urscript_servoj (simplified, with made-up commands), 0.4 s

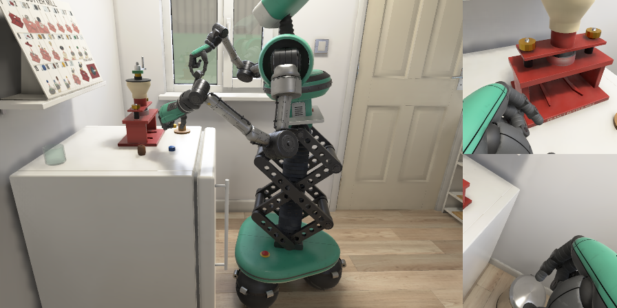R joints 69 42 -36 125 61 -100 52, 459 -104 1071, -3 15 -99, 98 20 1, 17, tips 15 24 124, 15 70 125, 7 43 74, -10 41 66, -21 39 60. L joints 3 24 38 122 67 -89 12, 428 349 931, 12 -59 -80, -99 -12 -6, 23, tips 15 -20 124, 15 -73 125, 7 -43 74, -10 -41 65, -22 -39 59. Torso joints 229. Base. Camera 56 1368 1219, 15 -93 -35, -99 -16 2
right: servoj([1.2030, 0.7372, -0.6332, 2.1890, 1.0688, -1.7539, 0.9010])
right: rq_move(209)
right: set_thumb([0.015, 0.024, 0.124])
right: set_index([0.015, 0.070, 0.125])
right: set_middle([0.007, 0.043, 0.074])
right: set_ring([-0.010, 0.041, 0.066])
right: set_little([-0.021, 0.039, 0.060])
left: servoj([0.0462, 0.4246, 0.6639, 2.1210, 1.1677, -1.5450, 0.2123])
left: rq_move(193)
left: set_thumb([0.015, -0.020, 0.124])
left: set_index([0.015, -0.073, 0.125])
left: set_middle([0.007, -0.043, 0.074])
left: set_ring([-0.010, -0.041, 0.065])
left: set_little([-0.022, -0.039, 0.059])
set_torso([0.229])
set_base([0.000, 0.000, 0.0000])

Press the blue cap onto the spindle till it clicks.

right: rq_move(210)
right: set_thumb([0.015, 0.025, 0.124])
left: servoj([0.0205, 0.4296, 0.7265, 1.9834, 1.2176, -1.5247, 0.0579])
left: rq_move(194)
left: set_middle([0.007, -0.044, 0.074])
left: set_ring([-0.010, -0.040, 0.066])
left: set_little([-0.021, -0.039, 0.058])
